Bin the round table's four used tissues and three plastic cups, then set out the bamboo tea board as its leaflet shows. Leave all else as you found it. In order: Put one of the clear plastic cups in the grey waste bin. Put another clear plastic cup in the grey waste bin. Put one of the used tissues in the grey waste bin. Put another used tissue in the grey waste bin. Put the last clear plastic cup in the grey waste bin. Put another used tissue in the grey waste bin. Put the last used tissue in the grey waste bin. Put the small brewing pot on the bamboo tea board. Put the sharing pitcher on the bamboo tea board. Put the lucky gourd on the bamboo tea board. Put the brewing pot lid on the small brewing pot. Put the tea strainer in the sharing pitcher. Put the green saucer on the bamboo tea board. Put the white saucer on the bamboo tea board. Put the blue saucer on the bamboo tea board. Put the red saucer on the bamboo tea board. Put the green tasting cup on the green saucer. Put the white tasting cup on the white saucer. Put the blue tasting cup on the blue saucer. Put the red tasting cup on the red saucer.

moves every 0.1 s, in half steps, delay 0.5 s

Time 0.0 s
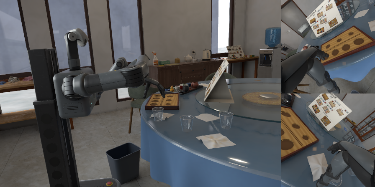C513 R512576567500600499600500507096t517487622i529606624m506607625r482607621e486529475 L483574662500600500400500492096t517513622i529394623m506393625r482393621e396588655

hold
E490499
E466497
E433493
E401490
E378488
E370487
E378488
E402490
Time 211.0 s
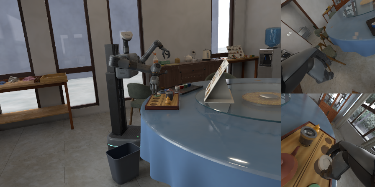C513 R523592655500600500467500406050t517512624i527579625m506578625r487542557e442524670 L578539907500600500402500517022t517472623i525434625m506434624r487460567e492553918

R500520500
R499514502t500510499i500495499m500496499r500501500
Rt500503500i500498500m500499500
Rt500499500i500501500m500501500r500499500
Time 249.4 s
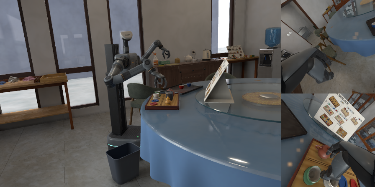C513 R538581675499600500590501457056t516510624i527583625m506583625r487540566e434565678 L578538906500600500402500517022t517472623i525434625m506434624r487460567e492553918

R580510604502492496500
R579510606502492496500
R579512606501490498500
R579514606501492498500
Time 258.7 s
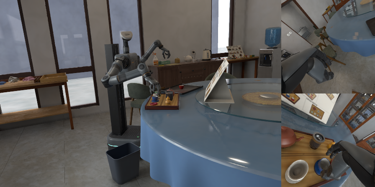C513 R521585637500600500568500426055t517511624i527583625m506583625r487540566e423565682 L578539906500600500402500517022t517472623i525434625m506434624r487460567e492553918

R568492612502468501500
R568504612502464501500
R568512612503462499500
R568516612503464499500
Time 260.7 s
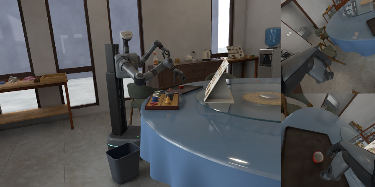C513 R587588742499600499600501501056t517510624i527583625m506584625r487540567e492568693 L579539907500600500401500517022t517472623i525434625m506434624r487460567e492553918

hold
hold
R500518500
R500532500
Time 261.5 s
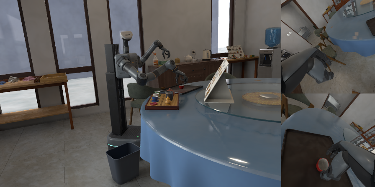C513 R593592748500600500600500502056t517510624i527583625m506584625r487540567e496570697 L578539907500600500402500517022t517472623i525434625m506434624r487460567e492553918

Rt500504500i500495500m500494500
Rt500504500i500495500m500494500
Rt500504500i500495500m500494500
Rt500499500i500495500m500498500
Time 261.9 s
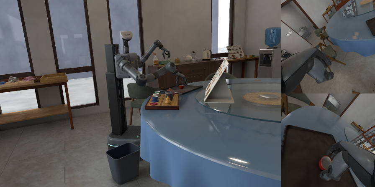C513 R592599748500600500600500502054t517511624i527582625m506582625r487540567e494572698 L579539906500600500402500517022t517472623i525434625m506434624r487460567e492553918

Rt500502500i500499500
Rt500507499i500498500m500497499r500501498
Rt501513498i500497499m500495498r500500497
R500496500t501513498i500495499m500494498r500500497
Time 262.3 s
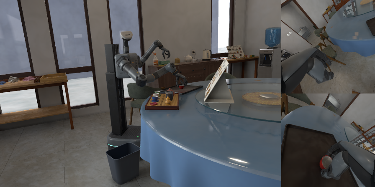C513 R593599748500600500600500502043t517516624i526576625m506576625r487540567e494572698 L578539907500600500402500517022t517472623i525434625m506434624r487460567e492553918

R498476499t501513498i500494499m500493498r500500497
R494454493500502500500r500500497
R486442478500506500500r500500497e498478479
R474438460500512500500r500500497
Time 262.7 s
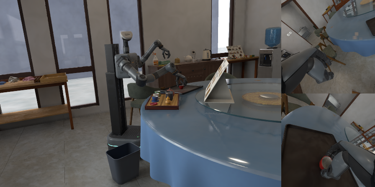C513 R593599748500600500600500502041t517517624i526574625m506574625r487540566e494572698 L578539907500600500402500517022t517472623i525434625m506434624r487460567e492553918

R464436435500518500500
R451444414500524500500r500501497
R443452397500530500500
R439460387501534503500
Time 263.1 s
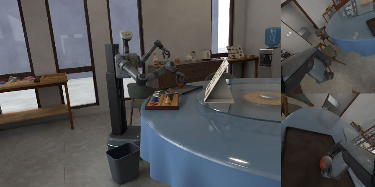C513 R592594747500600500600500502039t517518623i526574625m506574625r487540562e495570697 L579539907500600500402500517022t517472623i525434625m506434624r487460567e492553918

R435466383501536503500r500501499
R434474384499538502500e423484456
R431482381497540501500e420486464
R428488382499540502500e418488472
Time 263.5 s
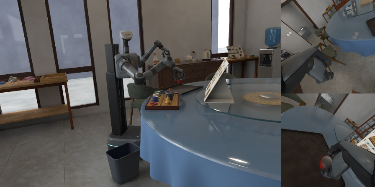C513 R583580731501600500599499486039t517518623i526574625m506574625r487541558e486566687 L579539907500600500402500517022t517472623i525434625m506434624r487460567e492553918

R424494382499542502500
R423500384499542502500
R423506384499542502500
R426510383499540502500
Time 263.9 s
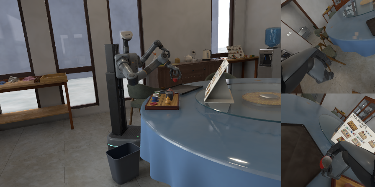C513 R571573709500600501593500463039t517518623i526574625m506574625r487542557e474564680 L579539906500600500402500517022t517472623i525434625m506434624r487460567e492553918

R431510381500534500500
R433508377500528500500
R437508377497520501500
R442508375497514501500
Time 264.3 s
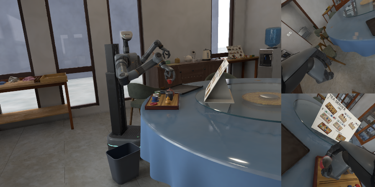C513 R554572684500600501577500436039t517518623i526574625m506574625r487542557e456562675 L578539906500600500402500517022t517472623i525434625m506434624r487460567e492552918

R444512376499508502500
R446520386499504502500e470494504
R450526398
R453530415498502499500
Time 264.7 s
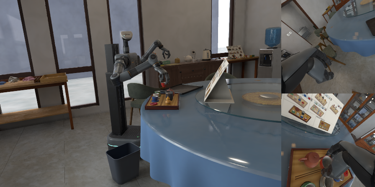C513 R537573655501600501557500418039t517518623i526574625m506574625r487542557e438563676 L578539906500600500402500517022t517472623i525434625m506434624r487460567e492552918

R458534433
R465534447
R473526462
R480522476
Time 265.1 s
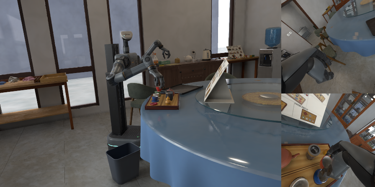C513 R525577629500600501552501415039t517518623i526574625m506574625r487542557e432562678 L578539906500600500402500517022t517472623i525434625m506434624r487460567e492552918

R491512487
hold
R500498500
hold
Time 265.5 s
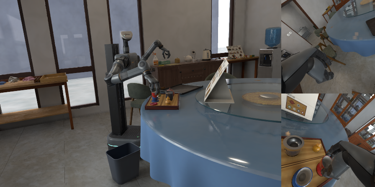C513 R517584615500600501552500414039t517518623i526574625m506574625r487542557e429564679 L578538906500600500402500517022t517472623i525434625m506434624r487460567e492552918

R499502502
R501514503
R501524503
R502528501
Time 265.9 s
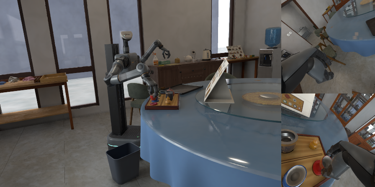C513 R515586613500600500552500414039t517518623i526574625m506574625r487542557e428564680 L578539906500600500402500517022t517472623i525434625m506434624r487460567e492552918

R500526500
R500520500
R500514500t501509499i500495499m500495499r500501499
R500506500t500503500i500498500m500498500r500501500
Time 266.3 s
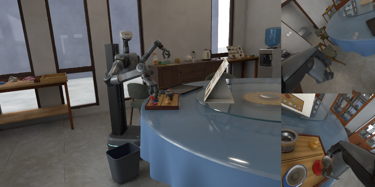C513 R515588613500600500552500414039t517518623i526574625m506574625r487542557e428565680 L578539907500600500402500517022t517472623i525434625m506434624r487460567e492552918

Rt500499500i500501500m500501500r500499500
Rt500499500i500502500m500501500r500499501
Rt500499500i500502500m500502500
R500500500t500498500i500502500m500502500
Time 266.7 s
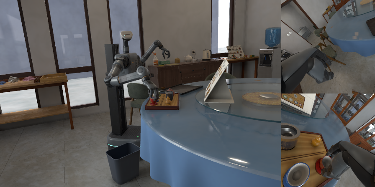C513 R515593613500600500552500414039t517518623i526574625m506574625r487542557e428567681 L578539906500600500402500517022t517472623i525434625m506434624r487460567e492552918

Rt500496500i500504500m500504500
hold
Rt500499500i500503500m500503500r500499504
Rr500499505
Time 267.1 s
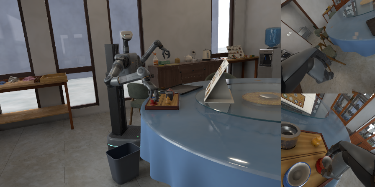C513 R515593613500600500552500414043t517516624i526575625m506575625r487542557e428567681 L578539906500600500402500517022t517472623i525434625m506434624r487460567e492552918

R500496500r500499506
R497478501r500499505
R495460502t500498500i500503500m500503500r500500504
R479448502503502499500t500492500i501508500m500508500
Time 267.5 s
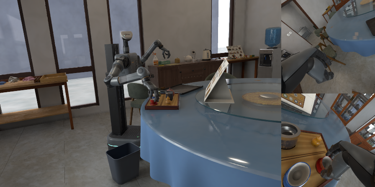C513 R515593613500600500552500414050t517512624i526579625m506579625r487542558e428567681 L578539907500600500402500517022t517472623i525434625m506434624r487460567e492552918

R461442500503504497500t500487500i501513500m500513500e477484498
R436442502502508496500t500486500i501514500m500514500e461490509
R416446501502512496500
R403458502502516496500
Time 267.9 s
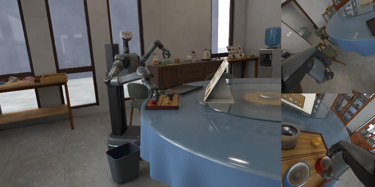C513 R515592613500600500552500414051t517513624i527580625m506580625r487540564e428566681 L578539906500600500402500517022t517472623i525434625m506434624r487460567e492552918

R398470502500520500500
R404478505498522504500
R414482505500522504500
R428486505500518504500
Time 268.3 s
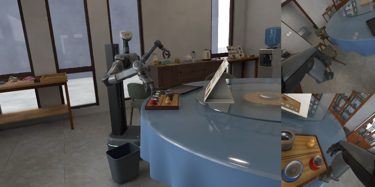C513 R504578613503600501548500412080t516499624i528595625m506595625r487541566e420564683 L579539906500600500401500517022t517472623i525434625m506434624r487460567e492552918

R441486504499514506500
R454488504e480494511
R469490501501504503500
R483494499
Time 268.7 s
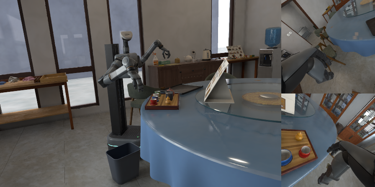C513 R483571614503600500534499406084t516496624i528597625m506597625r487541566e411567689 L578538906500600500402500517022t517472623i525434625m506434624r487460567e492553918

hold
hold
hold
hold
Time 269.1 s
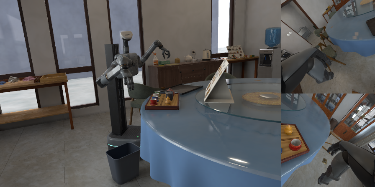C513 R472569615501600500526499404084t516496624i528597625m506597625r487541566e408567692 L578539906500600500402500517022t517472623i525434625m506434624r487460567e492553918

hold
hold
hold
hold
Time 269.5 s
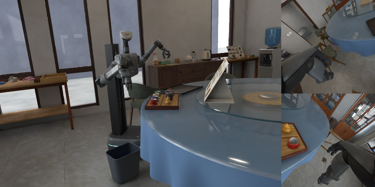C513 R470568615500600500525500403084t516496624i528597625m506597625r487541566e407566692 L578539906500600500402500517022t517472623i525434625m506434624r487460567e492553918

hold
hold
hold
hold
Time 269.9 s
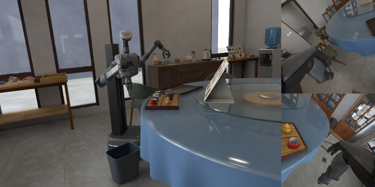C513 R470568615500600500525500403084t516496624i528597625m506597625r487541566e407566692 L578539907500600500402500517022t517472623i525434625m506434624r487460567e492553918

hold
hold
hold
hold
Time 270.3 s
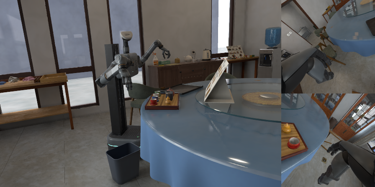C513 R470568615500600500525500403084t516496624i528597625m506597625r487541566e407566692 L578539907500600500402500517022t517472623i525434625m506434624r487460567e492553918

done
